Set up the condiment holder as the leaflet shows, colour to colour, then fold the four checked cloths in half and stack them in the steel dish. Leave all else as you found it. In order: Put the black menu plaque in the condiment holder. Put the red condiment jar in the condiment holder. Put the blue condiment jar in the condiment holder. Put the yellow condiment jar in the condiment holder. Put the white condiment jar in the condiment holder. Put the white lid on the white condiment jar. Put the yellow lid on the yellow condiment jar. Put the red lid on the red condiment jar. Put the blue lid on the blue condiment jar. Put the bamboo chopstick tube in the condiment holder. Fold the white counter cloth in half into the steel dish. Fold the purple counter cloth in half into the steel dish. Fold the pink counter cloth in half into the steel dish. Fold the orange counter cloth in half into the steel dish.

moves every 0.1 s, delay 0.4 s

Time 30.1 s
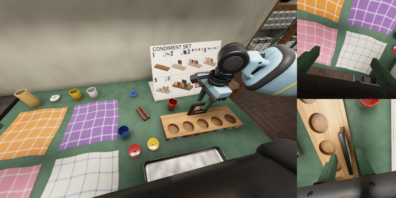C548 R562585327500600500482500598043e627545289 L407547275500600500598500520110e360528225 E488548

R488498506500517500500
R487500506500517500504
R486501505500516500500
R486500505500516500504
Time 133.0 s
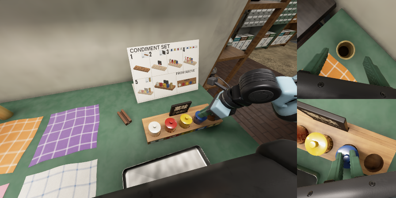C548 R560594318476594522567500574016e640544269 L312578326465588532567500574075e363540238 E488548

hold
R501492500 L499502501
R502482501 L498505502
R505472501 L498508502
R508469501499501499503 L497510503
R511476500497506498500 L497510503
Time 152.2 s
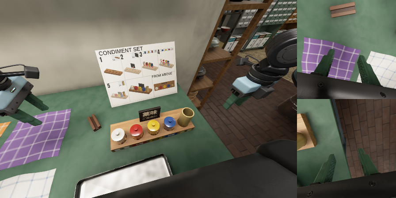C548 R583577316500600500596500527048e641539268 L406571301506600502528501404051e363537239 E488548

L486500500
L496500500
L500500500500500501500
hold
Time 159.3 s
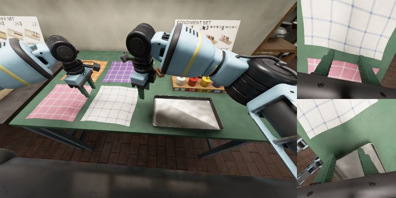C552 R496583330500600500537500593048e566541301 L426594341500600500488500401051e375545283 E504552

R483533501500494501500 L500511499
R488524500500495500500 L500507500e500499500
R494512500 L501504500
R498504500
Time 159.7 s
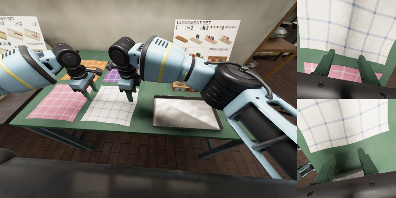C552 R482592334500600500520500598048e550544300 L427600341500600500488500401051e375548283 E504552

hold
hold
R503505502 L499504502
R505510504 L499510503
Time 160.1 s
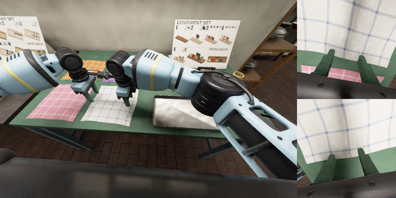C552 R476603334500600500513500599048e544549299 L427603341500600500488500401051e375548283 E504552

R504513503 L499514502
R501513501 L500514501
R499512499 L500512500
R499510499 L500510500
R500508500 L499508500
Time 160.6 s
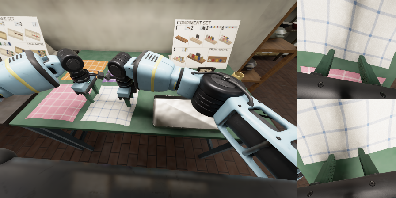C552 R477605335500600500513500599048e544550299 L426605342500600500488500401051e375549283 E504552

R500507500 L500507499
R500505500 L500505499
R500504500 L500504500
hold
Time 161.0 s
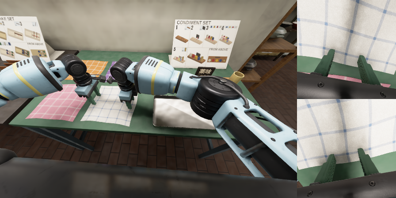C552 R477611335500600500513500599048e544553298 L426610342500600500488500401051e376551283 E504552

hold
R500502500500500500494 L500503500499500500493
L500502500
R500502501500500500493
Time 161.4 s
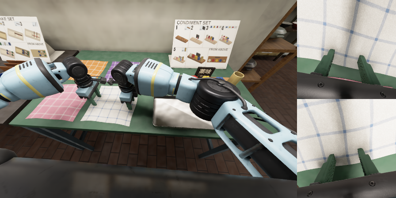C552 R477612335500600500513500599048e544554298 L426612342500600501488501401051e376552283 E504552

L500502499499500500493
hold
R500502501500500500494 L500502499499500500493
hold
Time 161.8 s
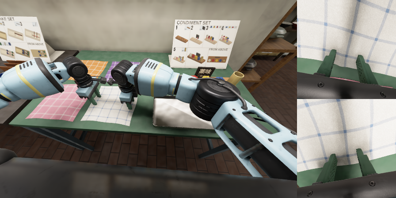C552 R477612335500600500513500599043e544554298 L426612342500600501488501401044e376552284 E504552

hold
R501502500501500501493 L500502499500500500493
hold
R501502501500500500500
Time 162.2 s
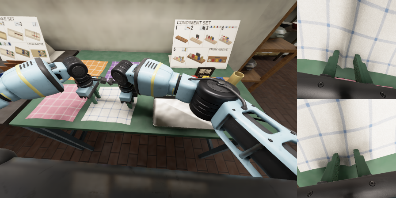C552 R477612335500600500513500599031e544554298 L426612342500600500488500401031e376552284 E504552

hold
R501502501500500500494 L500502499499500500494
hold
L500502500
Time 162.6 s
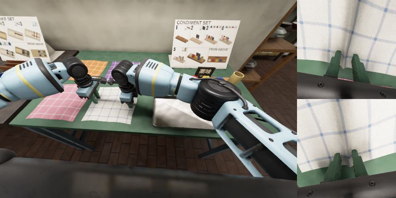C552 R477612335499600500513500599024e545554298 L426612342500600501488501401024e376552284 E504552

hold
R501502501500500499494 L500502500499500499493
hold
L500502500500500500500
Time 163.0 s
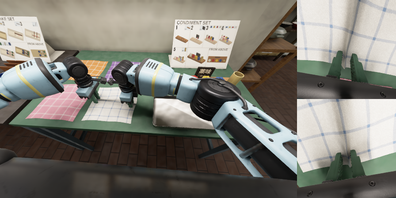C552 R477612335499600500513500599018e544554298 L426612342500600501488501401019e376552284 E504552

hold
R500502501500500500495 L500502500500500500496
hold
hold
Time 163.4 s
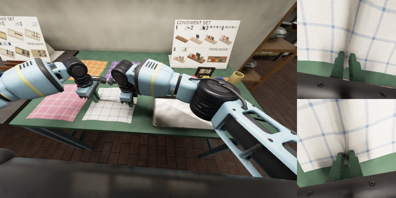C552 R477612335500600500513500599013e544554298 L426612342500600500488500401012e376552284 E504552

hold
R500502501500500500497 L500502499499500500497
hold
hold
hold
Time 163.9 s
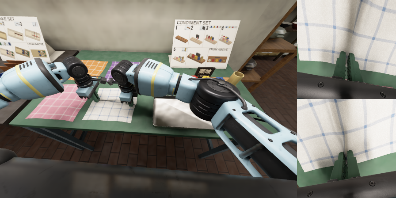C552 R477612335500600500513500599006e544554298 L426612342500600501488501401006e376552284 E504552

R501502500500500500497 L499502499500500500497
hold
hold
R500502500500500500504 L499502499499500500504
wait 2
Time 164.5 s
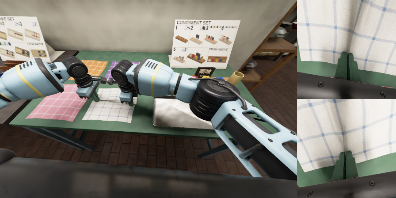C552 R477612335500600500513500599002e544554298 L426612342500600501488501401002e376552283 E504552

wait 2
R501497500 L500497499
R501492500 L500492499
R500486500 L499486500
R500482500 L499482500
R500480500 L500480501
R501480501 L500479501
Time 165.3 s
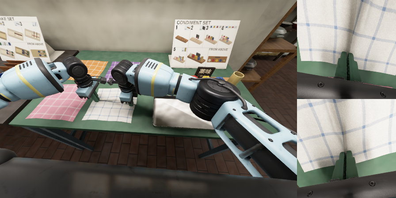C552 R477612335500600500512500599002e544554298 L426612342500600500487500401002e376552283 E504552

R501480501 L500479500e499489501
R500479500e502486501 L500480500
R500480500 L500480500
R501480500 L500480500
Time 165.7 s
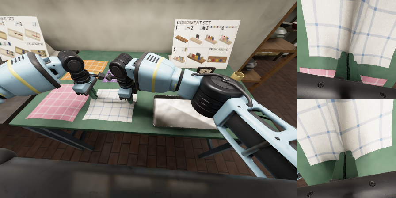C552 R477606335500600500512500599002e545551299 L426606342500600500488500401002e375550283 E504552

R500481500 L500481500
R500480501 L500480500
R500480500 L500480500
R500480500 L500480500
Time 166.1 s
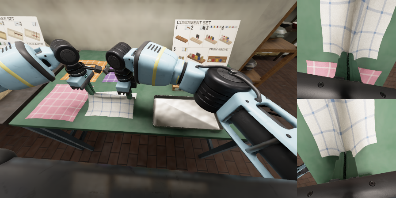C552 R477596335500600500512500599002e545545299 L426596342500600500488500401002e375545284 E504552

R500480500 L500480501
R500480500 L500480501
R500480500 L500480500
R500481500 L500481500
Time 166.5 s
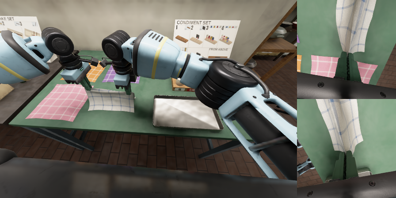C552 R477587335500600500512500599002e545541299 L426587342500600500488500401002e375543284 E504552

R500485500 L500484500
R501488500 L500489500
L500494500
hold
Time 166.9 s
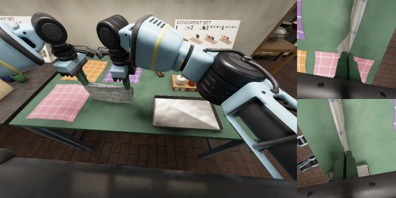C552 R477578335500600500512500599002e544537299 L426578342500600500488500401002e376540285 E504552

hold
R500500500
hold
hold
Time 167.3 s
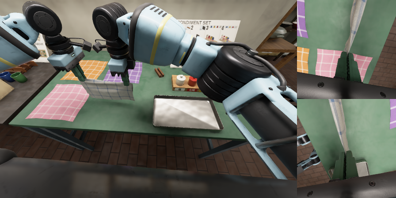C552 R477573335499600500512500599002e543534299 L426573342500600500488500401002e377538286 E504552

hold
hold
hold
hold
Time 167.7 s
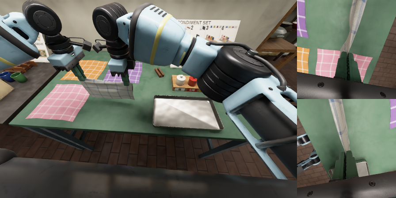C552 R477573335500600500512500599002e543534299 L427573342500600500488500401002e377538286 E504552

hold
hold
hold
hold
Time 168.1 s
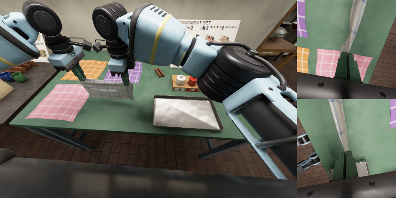C552 R477573335500600500512500599002e543534299 L427573342500600500488500401002e377538286 E504552

hold
hold
hold
hold
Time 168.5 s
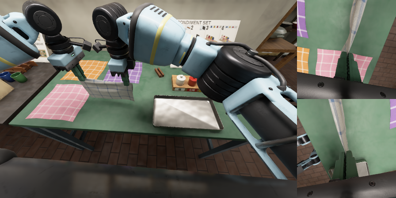C552 R477573335500600500512500599002e543534299 L427573342500600500488500401002e377538286 E504552

hold
hold
hold
hold
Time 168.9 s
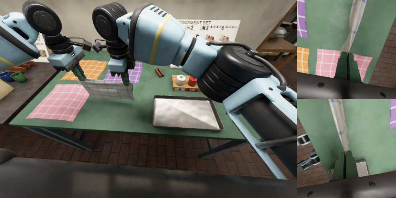C552 R477573335500600500512500599002e543534299 L426573342500600500488500401002e377538286 E504552

R508500501e508497502 L507500500
R517500501 L516500500e507496507
R528500501 L527500500
R534500501 L534500500
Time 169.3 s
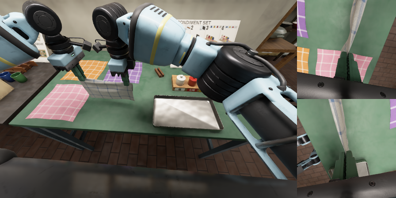C552 R477573335500600500512500599002e543534299 L426573342500600500488500401002e377538286 E504552

R537500502500499500500 L537501500500499500500
R538501502 L537501500
R538501501500499499500e536500499 L536500500500499500500
R537501501 L536500499
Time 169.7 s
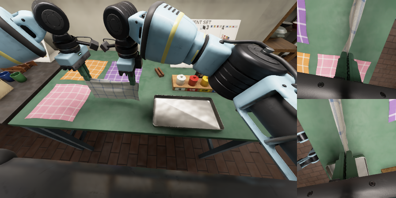C552 R486573335500600500512500599002e551533300 L435572342500600500487500401002e380536288 E504552

R537500501 L537501499
R537501501e535497494 L537502500500499500500
R537500502500499500500e533489493 L537500500
R537500501 L536500500
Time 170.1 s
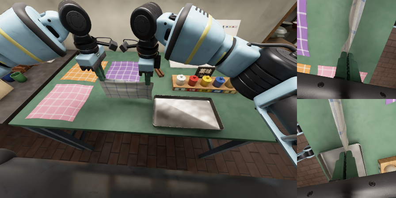C552 R502573336500600500511500599002e566535301 L451573342500600500489500401002e389537296 E504552

R538501501499499500500 L537500500501499500500
R538501501 L537501500
R537500502500499499500 L537501500e529497509
R537500502 L536500500e530496508
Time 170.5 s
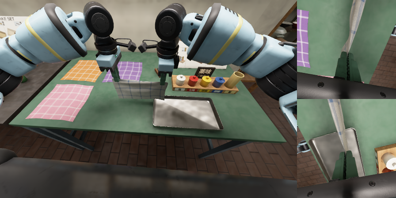C552 R518574336500600500510500599002e581534299 L467574341500600500490500401002e401537302 E504552

R537500501 L536500500500499500500e532496507
R537500501 L537500499
R538501501500499500500 L537501500
R538501501e523500486 L537501500
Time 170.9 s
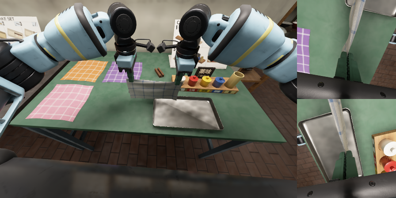C552 R534574337500600500509500600002e594535294 L483574341500600500491500400002e414536307 E504552

R537500501e521498486 L536500500500499500500
R537500501500499499500e521500485 L536500500
R537501501e519501485 L537500500
R536501502e518501485 L536501500501499500500
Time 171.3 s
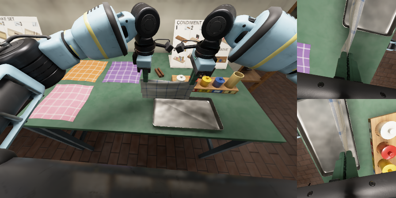C552 R550574337500600500508500600002e605536288 L499574341500600500492500400002e428535310 E504552

R530499502 L529499500
R521502500 L520502499
R511498501 L510498501
L503500500
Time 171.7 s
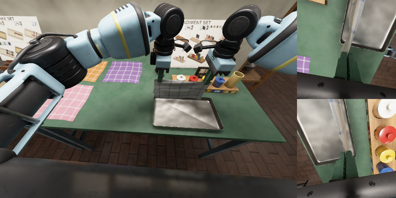C552 R564575337500600500507500600002e615536282 L513575341500600499493499400002e444534309 E504552

hold
hold
hold
hold
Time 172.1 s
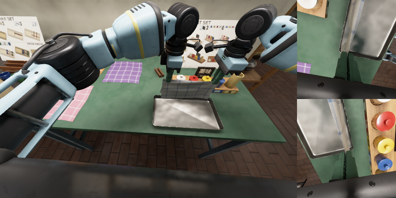C552 R574574337500600500507500600002e619536278 L522574341500600500493500400002e454533308 E504552

hold
hold
hold
hold
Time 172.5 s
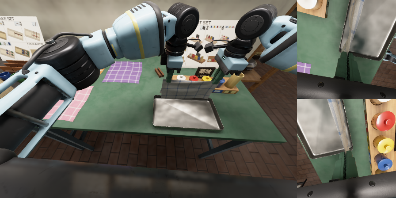C552 R574574337500600500507500600002e619536278 L523574341500600500493500400002e454533308 E504552

hold
R500504499 L499503500
R500508499 L499507500
R500512498 L500512499
R500513498 L500514497
R500514495 L500515494
R500513493501499500500 L499513493502500500500
R500512491503499500500 L499511491503500500500e489503501
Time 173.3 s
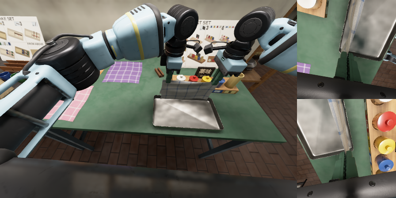C552 R574576337500600500507500600002e619537278 L522576341500600500493500400002e454534308 E504552

R500510489505500500500 L499510489504500499500
R499509488506500500500 L499510488505500499500
R499509489506500500500 L499510488505500500500
R500509489505500500500 L499509489506500500500
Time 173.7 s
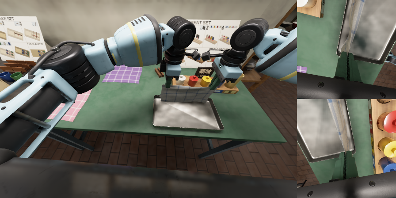C552 R574582335500600501506499600002e621540276 L522582339500600501494501400002e452537308 E504552

R500509489505500500500 L499509489506500500500
R499509489506500500500 L499510489505500500500
R499509488506500499500 L499510489505500500500
R500510489505500499500 L499510489506500500500
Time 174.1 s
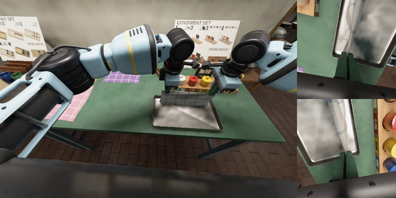C552 R573587331501600509506491599002e625542271 L522586334501600508494508401002e447539309 E504552

R500510489505500500500 L499509489506500500500
R500510489505500500500 L499509489505500500500
R499509489505500500500 L499510489505500500500
R499510489505500500500 L499511489505500500500
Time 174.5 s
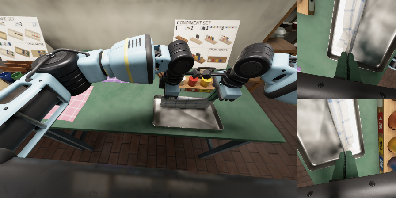C552 R573591326501599517506483598002e629544266 L522591329501599517494517402002e445541310 E504552

R500510489506500500500 L499510489505500499500
R500510490505500500500e506501489 L499510489505500500500e498501501
R499510490505500500500e505501490 L499511490505500500500e500501501
R500510490505500499500 L499511490505500500500
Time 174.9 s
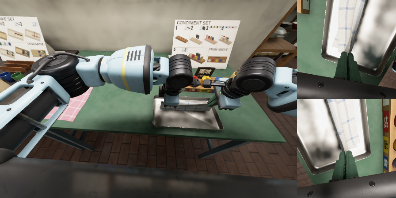C552 R573595321502597525506475597002e632546261 L521595324501597525494525403002e443543310 E504552

R500511490505500499500 L499510490505500500500
R499511489505500500500 L499511490505500500500
R499510490505500500500 L499511490504500500500
R500511490505500500500 L499511489504500500500
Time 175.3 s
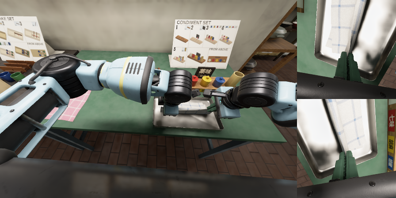C552 R572599316502595532506468594002e635547256 L521599320502595533494533406002e443544310 E504552

R500511490504500500500 L499510490505500500500
R499511490504500500500 L499511490505500500500
R499511491504500499500 L499511490504500500500
R500509492503500500500 L500509492503500500500
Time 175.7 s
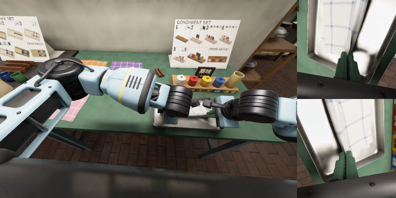C552 R572604312503592539506461592002e637549252 L521604315502592539494539408002e444546309 E504552

R500506494502500500500 L500506495
L500504497501500500500
R500501499
hold
